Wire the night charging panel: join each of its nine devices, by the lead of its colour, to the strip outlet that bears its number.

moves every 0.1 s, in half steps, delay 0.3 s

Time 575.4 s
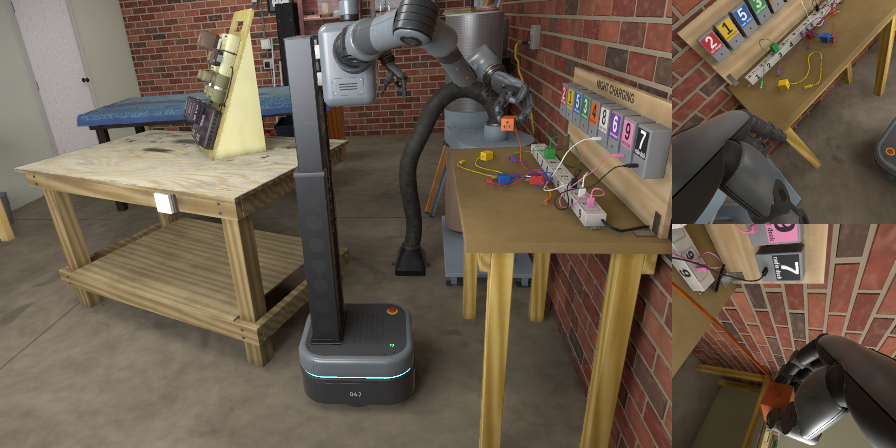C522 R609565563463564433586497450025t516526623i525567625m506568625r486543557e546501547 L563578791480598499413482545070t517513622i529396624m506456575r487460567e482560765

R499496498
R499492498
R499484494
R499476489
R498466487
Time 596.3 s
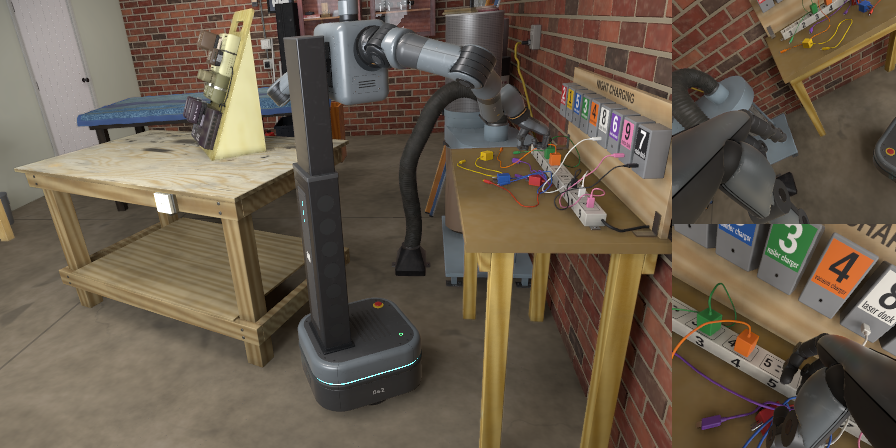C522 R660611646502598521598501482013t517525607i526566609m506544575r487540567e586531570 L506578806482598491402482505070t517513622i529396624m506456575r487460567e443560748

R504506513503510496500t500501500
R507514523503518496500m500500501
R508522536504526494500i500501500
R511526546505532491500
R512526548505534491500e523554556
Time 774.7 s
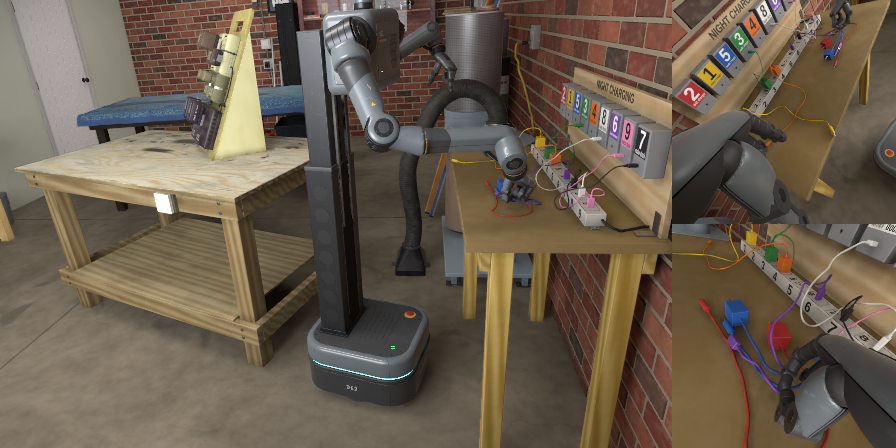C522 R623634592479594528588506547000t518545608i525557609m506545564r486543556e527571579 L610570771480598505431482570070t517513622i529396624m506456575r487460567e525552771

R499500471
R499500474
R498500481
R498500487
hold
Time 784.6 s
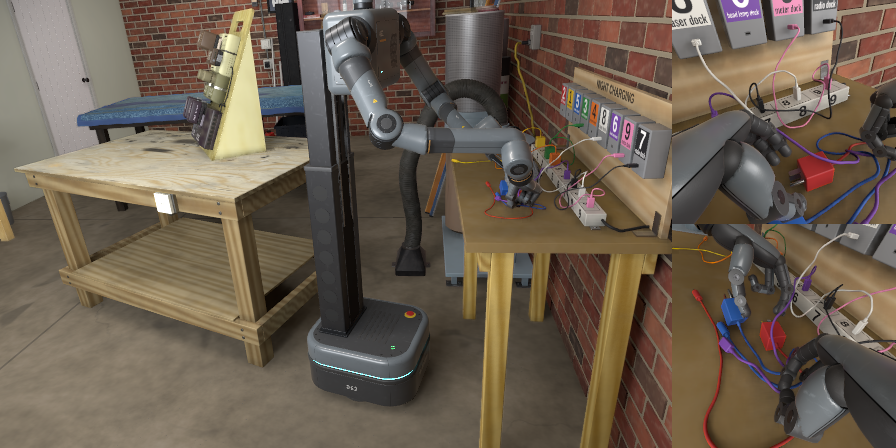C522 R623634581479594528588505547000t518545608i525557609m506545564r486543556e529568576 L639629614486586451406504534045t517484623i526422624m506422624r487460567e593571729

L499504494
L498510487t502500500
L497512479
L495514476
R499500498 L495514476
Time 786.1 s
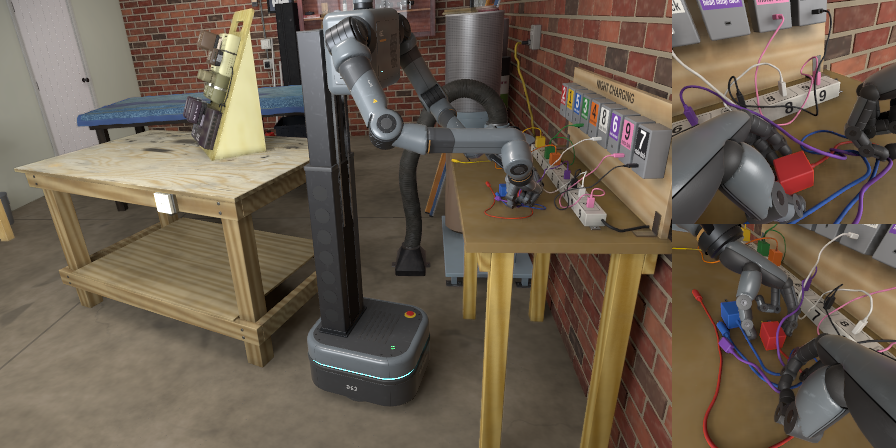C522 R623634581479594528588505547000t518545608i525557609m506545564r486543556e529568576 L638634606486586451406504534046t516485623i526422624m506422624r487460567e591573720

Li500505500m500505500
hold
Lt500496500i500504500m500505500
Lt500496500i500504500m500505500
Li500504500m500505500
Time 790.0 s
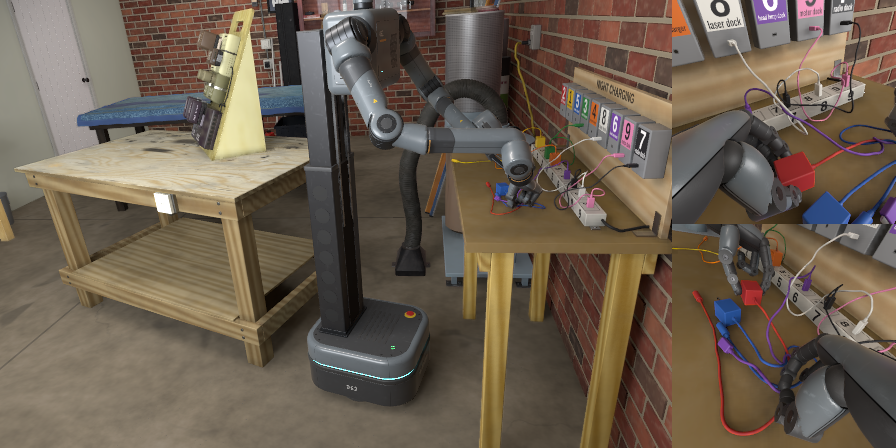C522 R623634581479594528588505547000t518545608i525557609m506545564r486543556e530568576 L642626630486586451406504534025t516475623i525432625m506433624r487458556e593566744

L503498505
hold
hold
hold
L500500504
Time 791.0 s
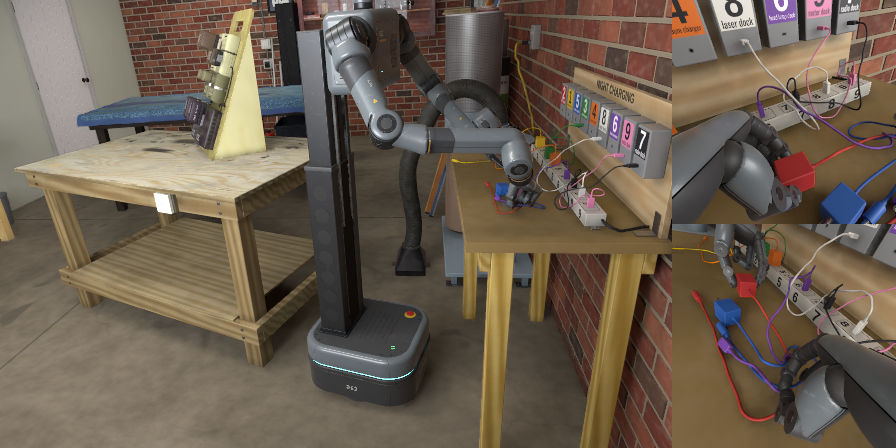C522 R623634581479594528588505547000t518545608i525557609m506545564r486543556e529568576 L643626635486586451406504534025t516475623i525432625m506433624r487458556e593564747

L508502545
L508504545
L509504542
L509506542
L508508540
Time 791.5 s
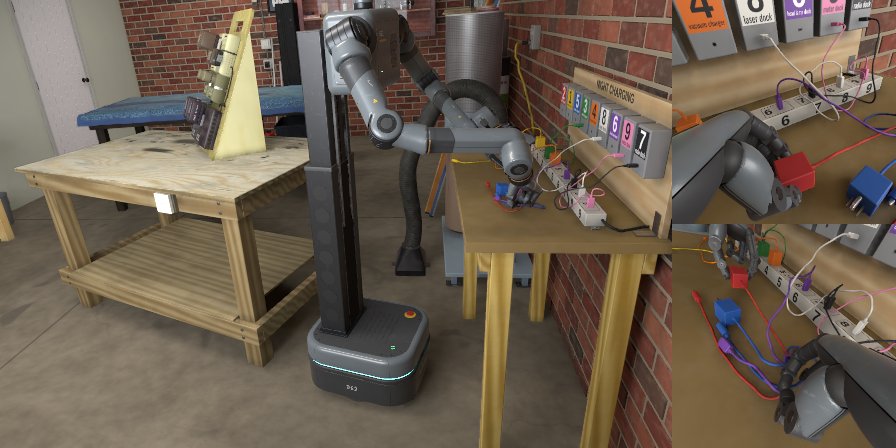C522 R623634581479594528588505547000t518545608i525557609m506545564r486543556e530568576 L645627647486586451406504534025t516475623i525432625m506433624r487458556e590559755

L508512539
L507516537
L508516534
L507518532
L505516529
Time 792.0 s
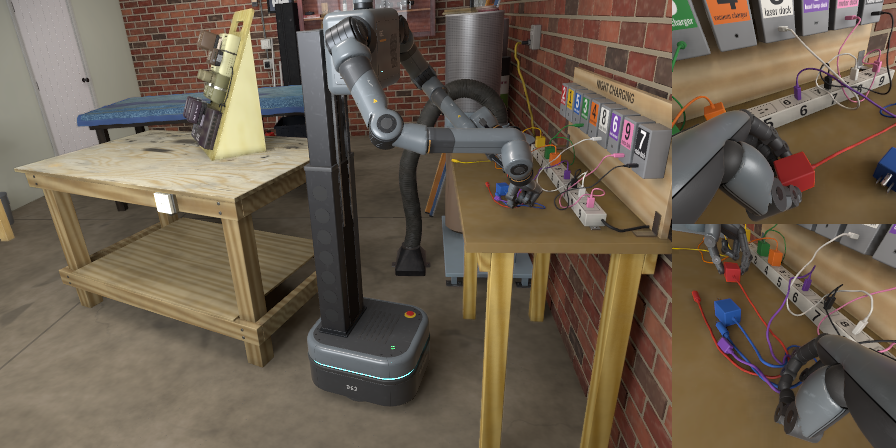C522 R623634581479594528588505547000t518545608i525557609m506545564r486543556e530568576 L648629657486586451406504534025t516475623i525432625m506433624r487458556e589557760

L504514522
L503512516
L502508508
L500504504
hold
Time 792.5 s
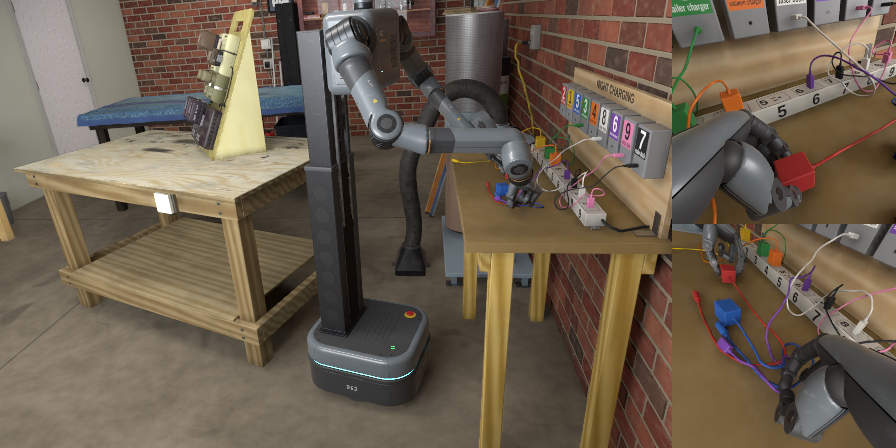C522 R623634581479594528588505547000t518545608i525557609m506545564r486543556e530568576 L649634664486586451406504534025t516475623i525432625m506433624r487458556e586556762

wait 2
L500502500t502484496i499508498m500508497
L500504500t499500500i500501500m500501500
Lt500501500i500499500m500499500
Lt500501500i500498500m500498500
Lt500501500i500498500m500498500
L500504500t500502500i500497500m500497500
Lt500508500i501492500m500490500r500501504
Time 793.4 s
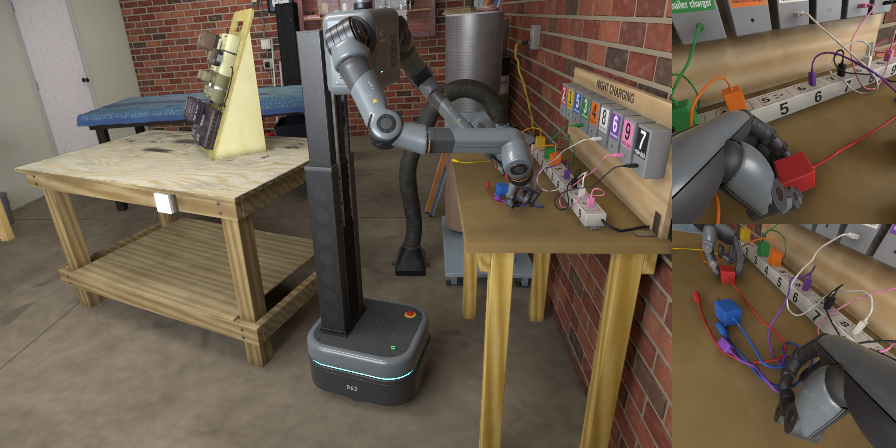C522 R623634581479594528588505547000t518545608i525557609m506545564r486543556e530568576 L649635665486586451406504534030t516478624i526431625m506432624r487458556e586556762

Lt501508500i501493500m500488501r500501505
L500498500504500500500t501505500m500488501r500500506
L499490498508500498500t501501500m500491501r500501506
L501478497512500497500t500499500m500496500r500501505e519478507
L499470498517500494500m500502500e526470507
L498466496522500491500m500504500r500500502
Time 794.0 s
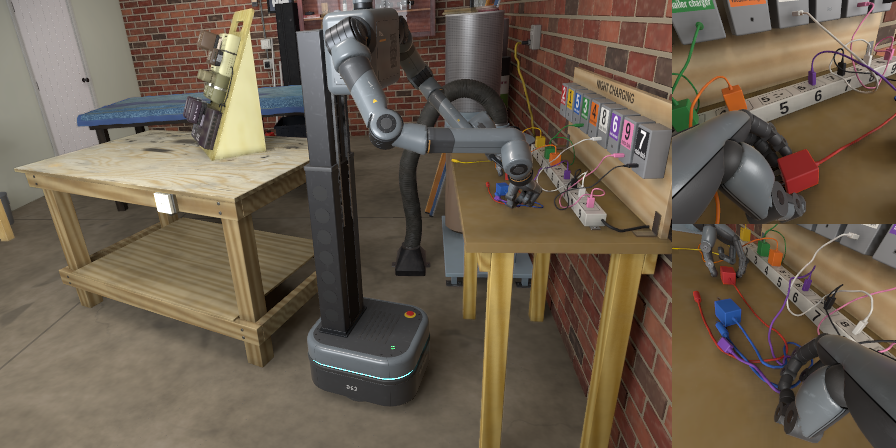C522 R623634581479594528588505547000t518545608i525557609m506545564r486543556e530568576 L649635665487587453406504534047t517485624i526423625m506420625r487459562e587556763

L497468495528500489500m500504500
L499476494532500489500
L499484494534500488500
L498488492536500487500
L497490493537500489500
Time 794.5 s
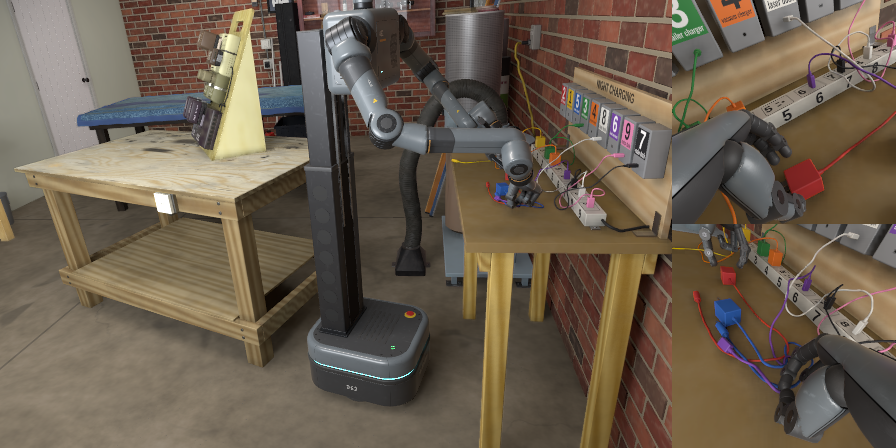C522 R623634581479594528588505547000t518545608i525557609m506545564r486543556e530568576 L649628665493595468406504534045t517484624i526423625m506422625r487460567e592550763

L497492493537500489500e529506464
L497492495536500487500e527508460
L498492492536502487500e524514457
L498494492538502486500e522516454
L498494492538500486500
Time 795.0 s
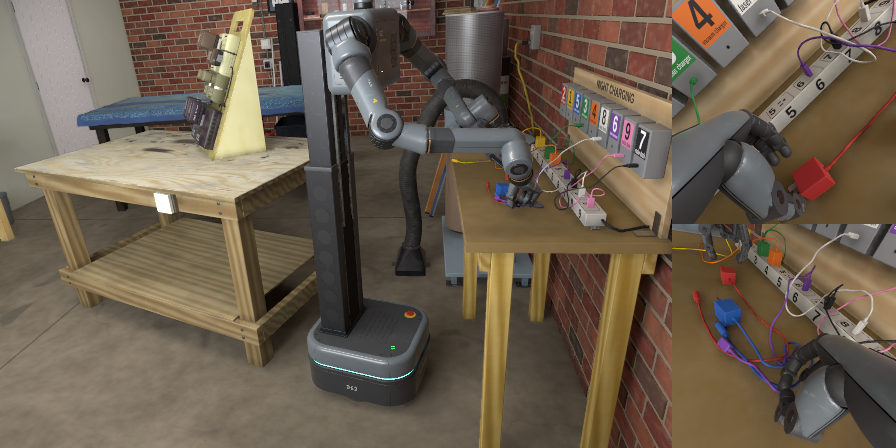C522 R623634581479594528588505547000t518545608i525557609m506545564r486543556e530568576 L649625664505600505407503536045t517484624i526423625m506422625r487460567e601551754

L497492495536498487500
L497494495536500487500
L497494495538500486500
L497496495538500486500
L498496492536500487500
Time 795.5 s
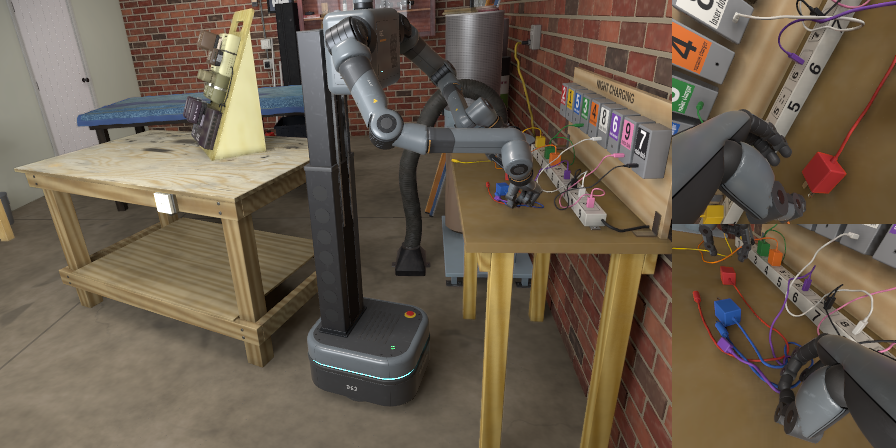C522 R623634581479594528588505547000t518545608i525557609m506545564r486543556e530568576 L649623664516593534407502537045t517484624i526423625m506422625r487460567e605555744

L499496494532500489500e511506450
L498496496529500491500
L499498498521500492500
L497498499513500496500
hold
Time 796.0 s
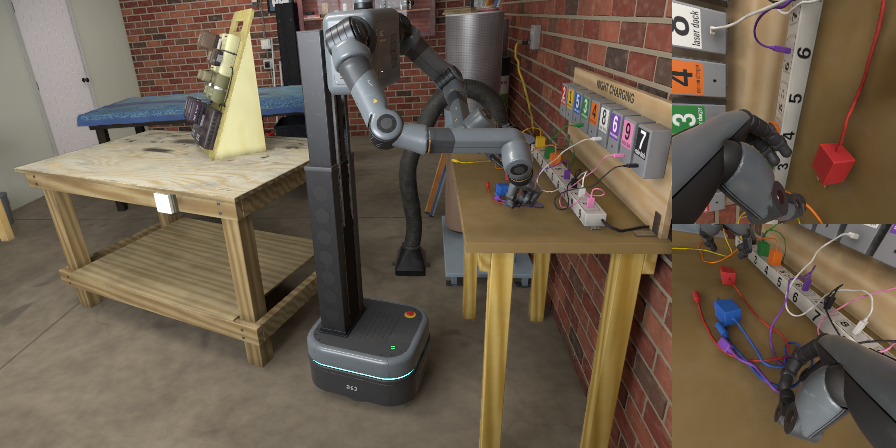C522 R623634581479594528588505547000t518545608i525557609m506545564r486543556e529568576 L649621663526573563407501538045t517484624i526423625m506422625r487460567e608558729

L500500500
hold
hold
L497506495
L495514489
L489524483500498500500
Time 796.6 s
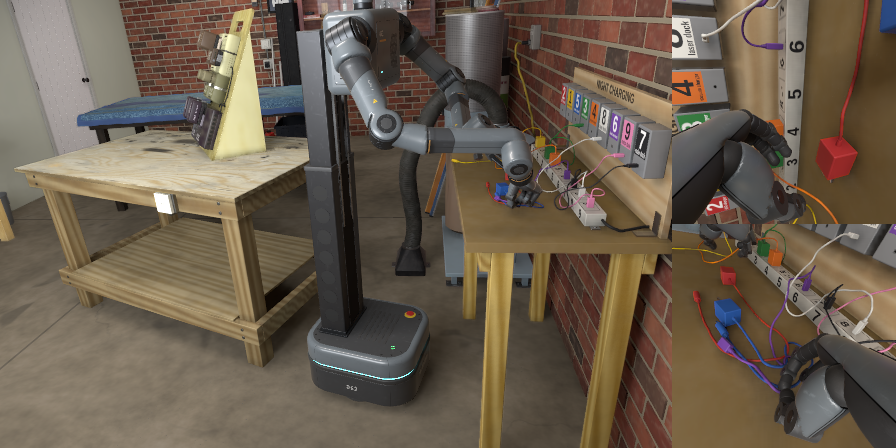C522 R623634581479594528588505547000t518545608i525557609m506545564r486543556e529568576 L649621663529565571407500538045t517484624i526423625m506422625r487460567e608559724

L488532479500496500500
L490536480
L493538486
L496534495
L497530499
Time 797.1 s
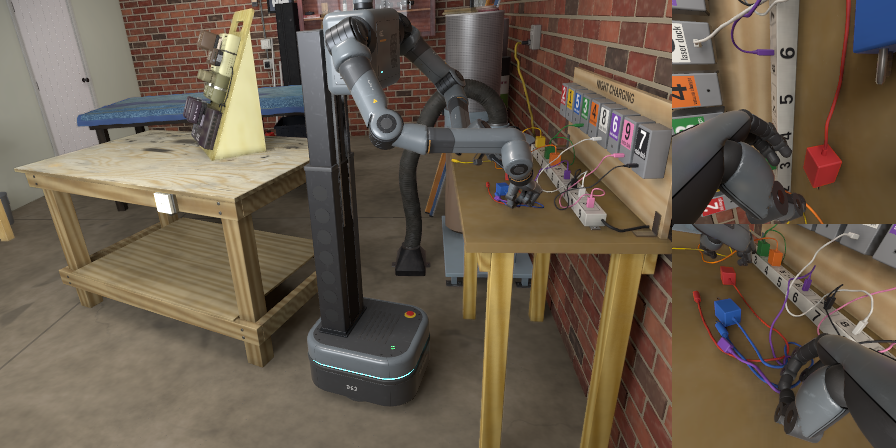C522 R623634581479594528588505547000t518545608i525557609m506545564r486543556e529568576 L647626660528565571407500536045t517484624i526423625m506422625r487460567e606562720

L500522500
L500516500
Le503496496
hold
hold
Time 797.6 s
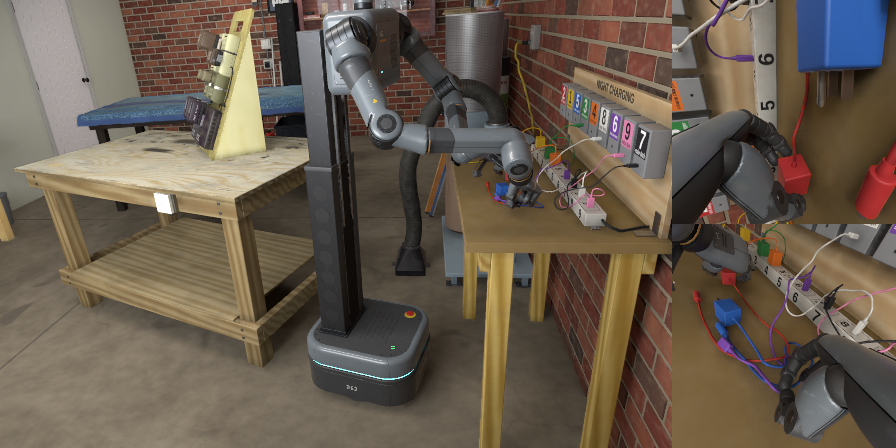C522 R623634581479594528588505547000t518545608i525557609m506545564r486543556e529568576 L646634658527565571407500536045t517484624i526423625m506422625r487460567e603565715

hold
Lt500495500i500505500m500505500
hold
Li499505500m500505500
Lt500496500i499506500m500505500
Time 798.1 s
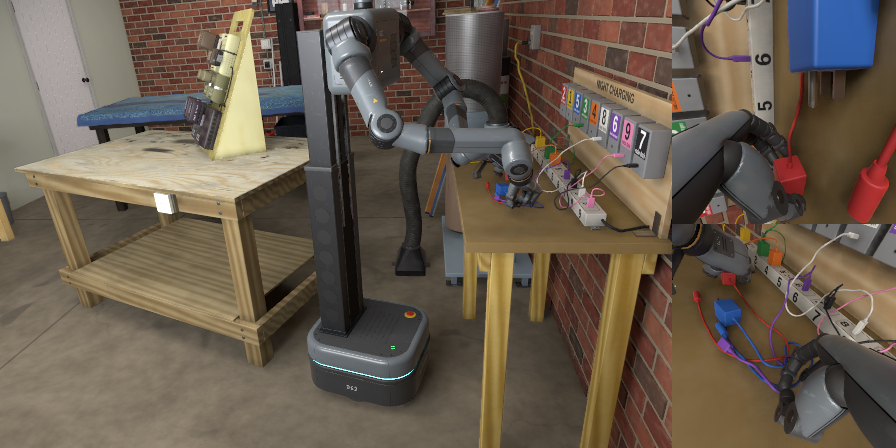C522 R623634581479594528588505547000t518545608i525557609m506545564r486543556e530568576 L646635658527565571407500536045t517484624i526423625m506422625r487460567e604564715

Lt500496500i499506500m500505500
Lt500496500i499506500m500505500
Lt500495500i499506500m500505500
Lt500500499i500501500m500502500
Lt501492499i500504499m500503499r500500499
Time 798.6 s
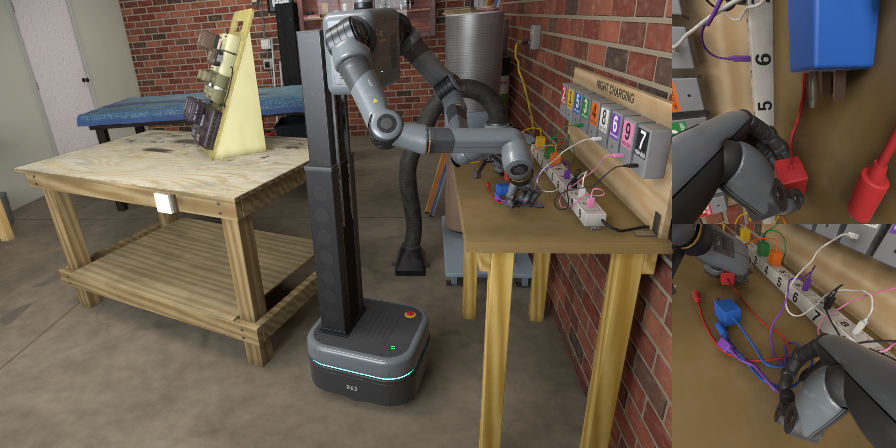C522 R623634581479594528588505547000t518545608i525557609m506545564r486543556e530568576 L646635658527565571407500536029t517478624i525432625m506431625r487460567e604564715

Lt501484496i499507497m500505497r500500497
Lt502478495i499510497m500508497
Li499510497m500508497r500500497
Li499511497m500509497r500500497
Lr500500497
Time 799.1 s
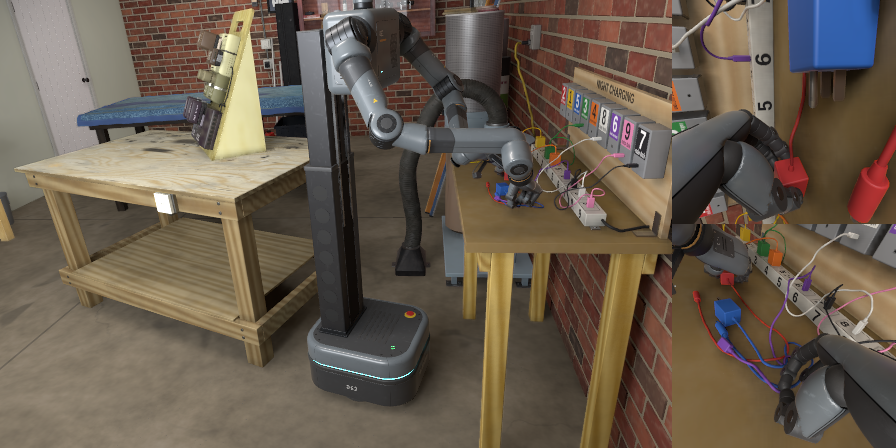C522 R623634581479594528588505547000t518545608i525557609m506545564r486543556e530568576 L646635658527565571407500536026t517476624i525433625m506433624r487460564e604564715

Lr500500497
hold
Lr500500497
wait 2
L499496503t503471490i499516495m500513495r500499499
L500492504t504468488i499517494m500515494
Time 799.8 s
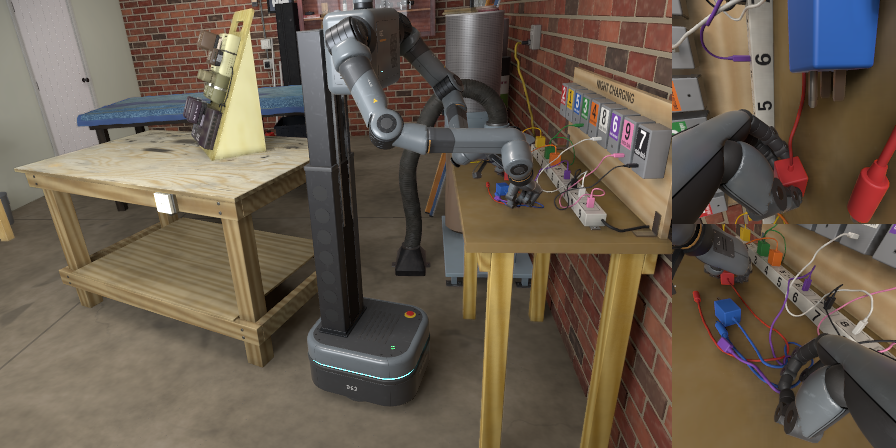C522 R623634581479594528588505547000t518545608i525557609m506545564r486543556e530568576 L646635658527565571407500536026t517476624i525433625m506433624r487460559e604564715

L500484509497498499500t504467488i499518494r500499499
L500476513m500516494r500499499
L499470516496496502500r500499499
L501464520496496502500r500499499
L502460521496496500500
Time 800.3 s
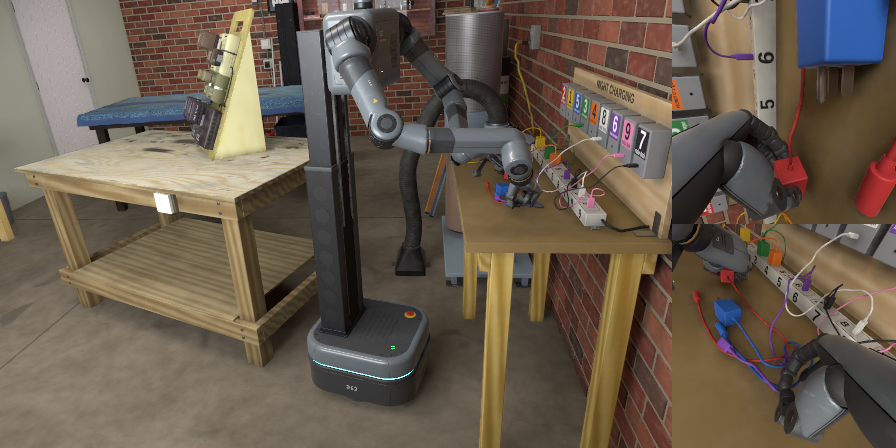C522 R623634581479594528588505547000t518545608i525557609m506545564r486543556e530568576 L646633659527565571406501535025t516475623i525433625m506433624r487459557e604564716

L501460524496496500500
L502464528494494501500
L502468532493494499500
L504470536491494500500e505482542
L507472541489492501500e505480547
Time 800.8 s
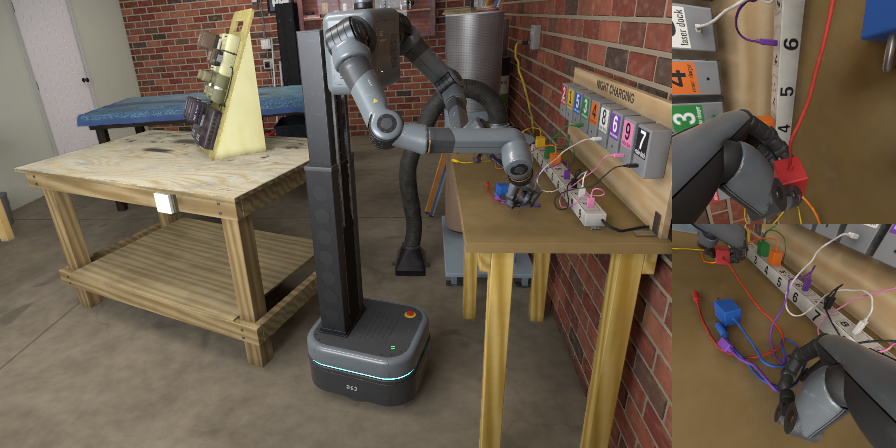C522 R623634581479594528588505547000t518545608i525557609m506545564r486543556e530568576 L646624664524569569405501532025t516475624i525433625m506433624r486457556e606561725

L508476545489490501500
L507478546489490501500
L507478546489490501500
L507478548489490501500
L507478548487490502500
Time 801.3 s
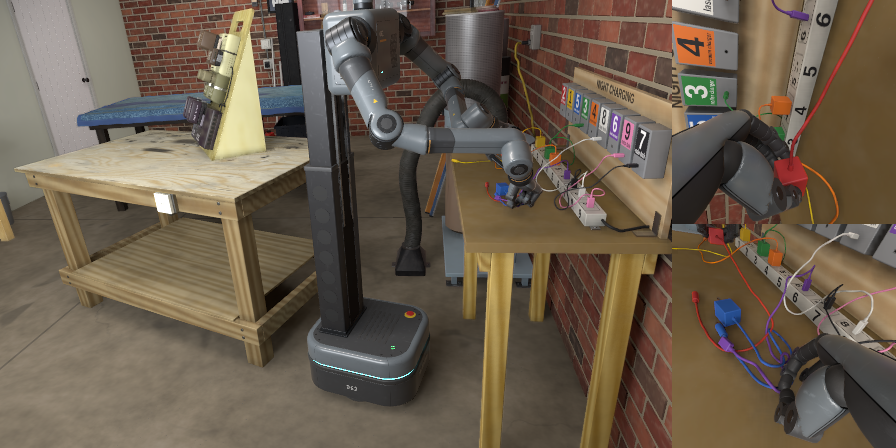C522 R623634581479594528588505547000t518545608i525557609m506545564r486543556e529568576 L647616674520575563403504526025t516475624i525433625m506433624r486457556e607556738

L507478546487492502500
L507480546489492501500e491468546
L507480543489490501500
L507482537491492500500
L503486530494494501500
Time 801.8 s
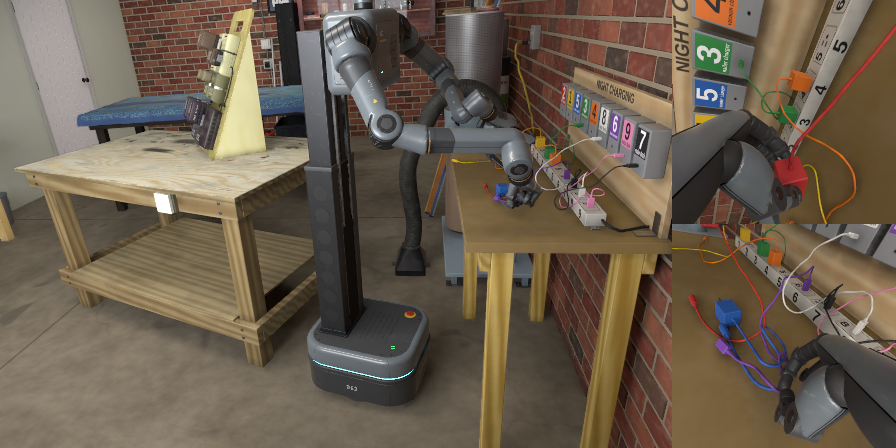C522 R623634581479594528588505547000t518545608i525557609m506545564r486543556e529568576 L649610687513582556402505517025t516475624i525433625m506433624r486457556e603551752

L503490521496496500500
L502492514497498499500
L501496506498498501500
hold
L500500500500500500500
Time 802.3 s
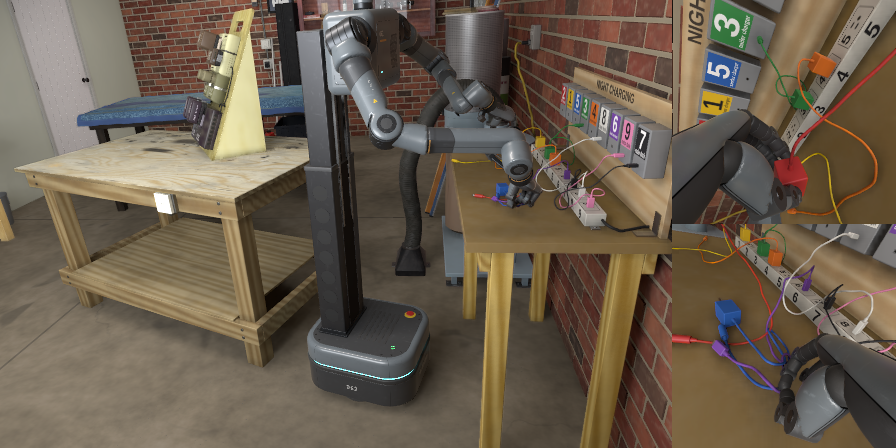C522 R623634581479594528588505547000t518545608i525557609m506545564r486543556e529568576 L650606696510586550401506510025t516475624i525433625m506433624r486457556e601543761

hold
hold
hold
L501500502
L502498508
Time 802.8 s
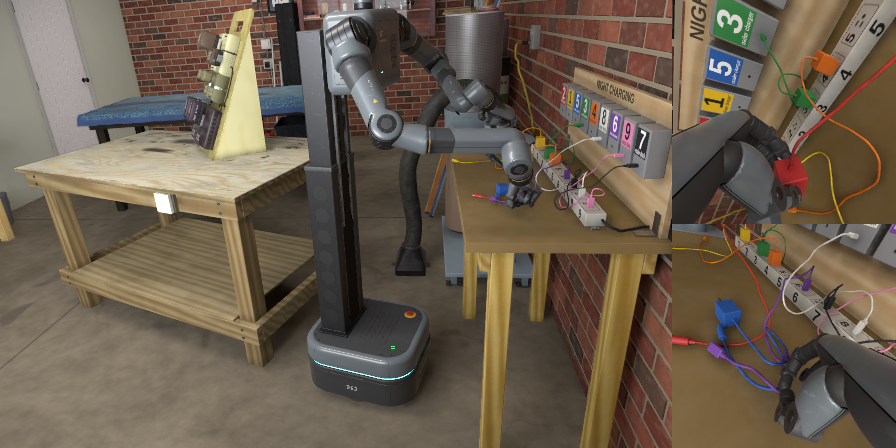C522 R623634581479594528588505547000t518545608i525557609m506545564r486543556e529568576 L651606697509587549401505509025t516475624i525433625m506433624r486457556e600543761

L503498516498498501500
L505498520496496500500
L508496530496496500500
L508494536497496499500
L510494539496496500500
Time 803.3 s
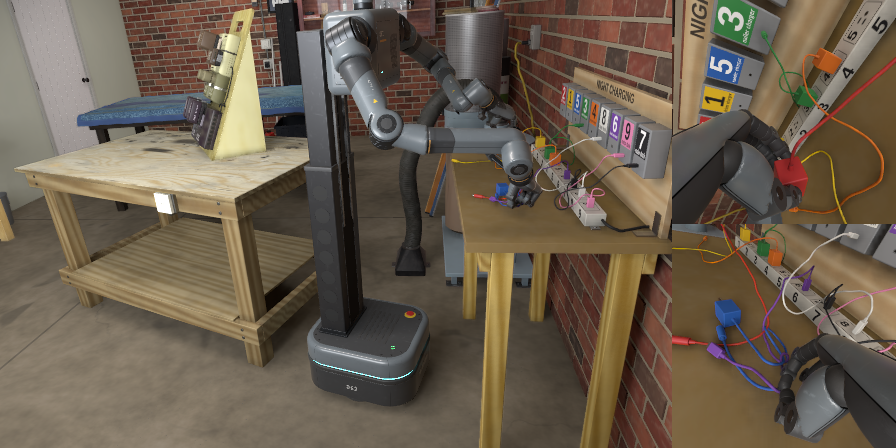C522 R623634581479594528588505547000t518545608i525557609m506545564r486543556e529568576 L651606699508587548400505508025t516475624i525433625m506433624r486457556e599541763

L510494539496494500500
L511494541496494502500
L511494541496494500500e491462522
L511496541496494500500
L511494541496496500500
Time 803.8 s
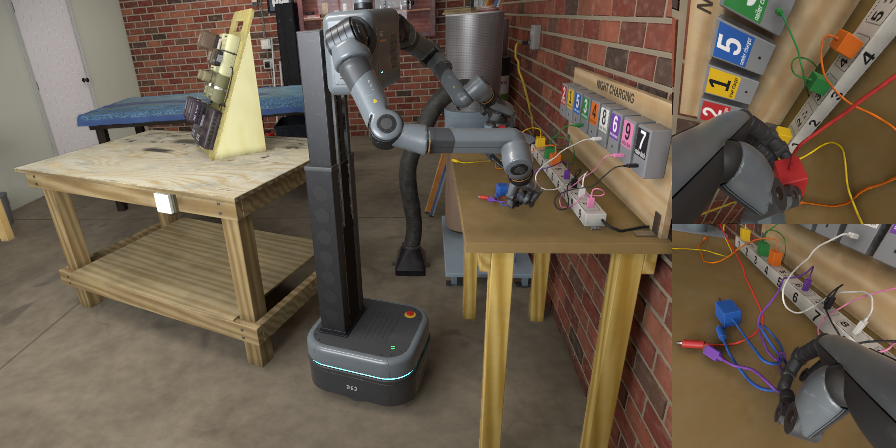C522 R623634581479594528588505547000t518545608i525557609m506545564r486543556e529568576 L653605708507589546400505504025t516475624i525433625m506433624r486457556e597536769

L511494541496494500500
L511494541496494500500
L512494543496494502500
L512494543496496502500
L511494541496496500500
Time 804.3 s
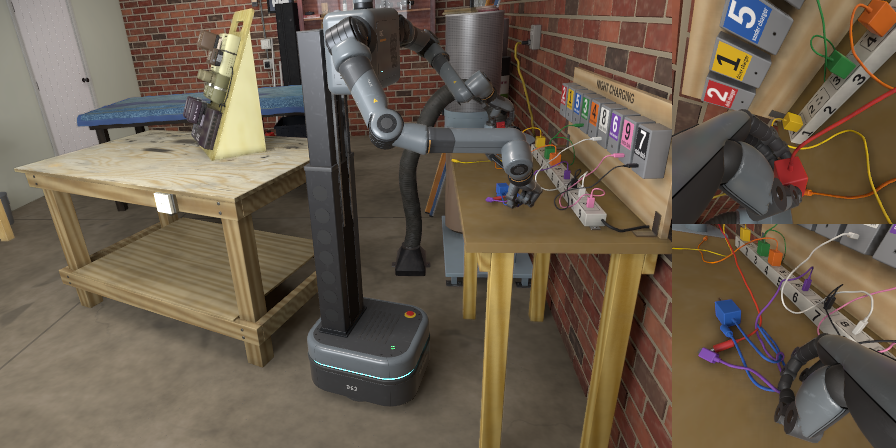C522 R623634581479594528588505547000t518545608i525557609m506545564r486543556e530568576 L656604719504591542400505499025t516475624i525433625m506433624r486457556e594526775

L509494542496494500500
L509494542496494500500
L511496541496494500500
L513494540497494499500
L509496538497494499500
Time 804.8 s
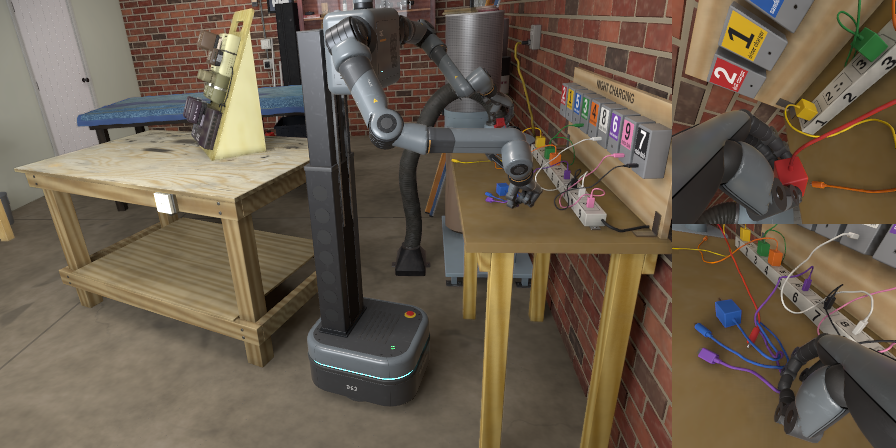C522 R623634581479594528588505547000t518545608i525557609m506545564r486543556e530568576 L659603730501592538400504494025t516475624i525433625m506433624r486457556e591516778

L508496530496496500500t505467488m500516493
L505496524
L504496518
L503498510500498500500
hold
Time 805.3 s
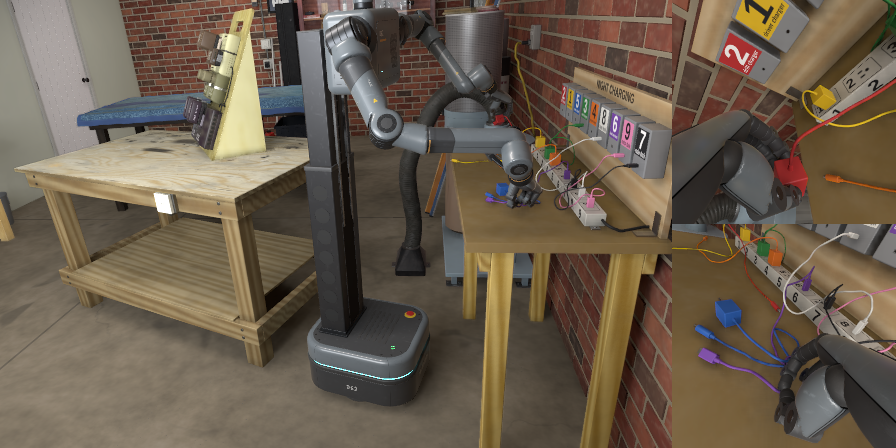C522 R623634581479594528588505547000t518545608i525557609m506545564r486543556e530568576 L662602740499594535401504488025t516475624i525433625m506433624r486457556e589508779

L501498502
hold
hold
hold
hold
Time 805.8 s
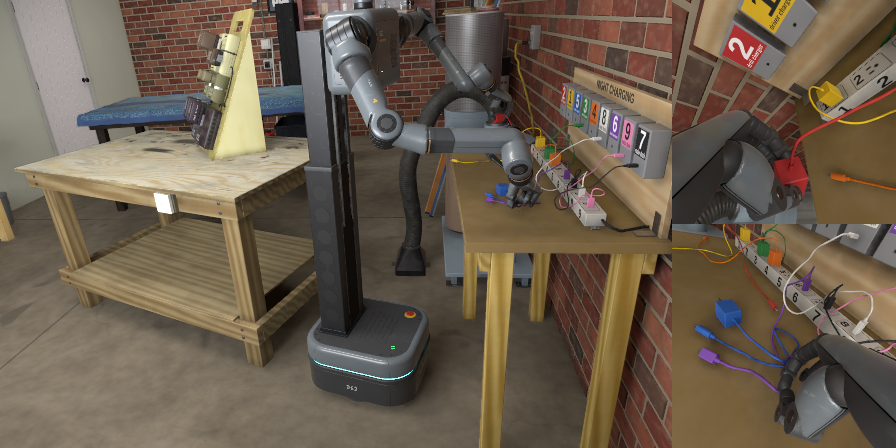C522 R623634581479594528588505547000t518545608i525557609m506545564r486543556e530568576 L663601743499594534401504487025t517475624i525433625m506433624r486457556e588505779

L497494504497498499500
L495484509496494497500
L494470516492488493500
L492458524489484490500
L486444531485478487500
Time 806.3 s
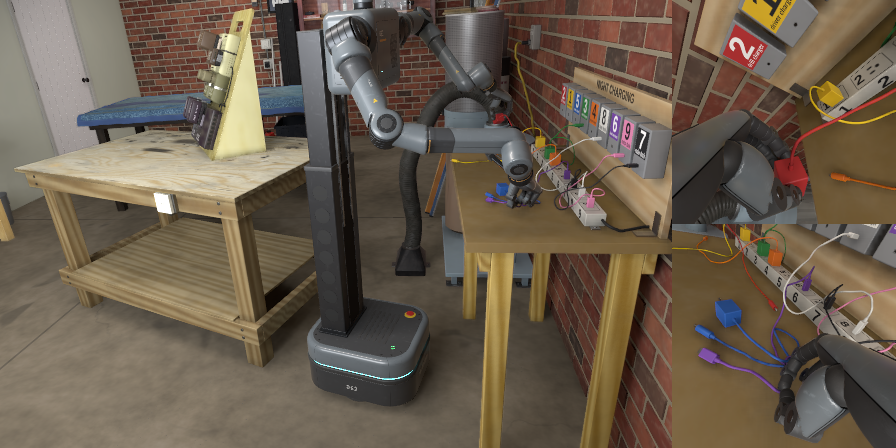C522 R623634581479594528588505547000t518545608i525557609m506545564r486543556e530568576 L663601743499594534401504487025t517475624i525433625m506433624r486457556e588504779

L484432536482474486500
L483426539481472485500e475378448
L485426538481470483500
L490434525478468482500
L495446509478470482500
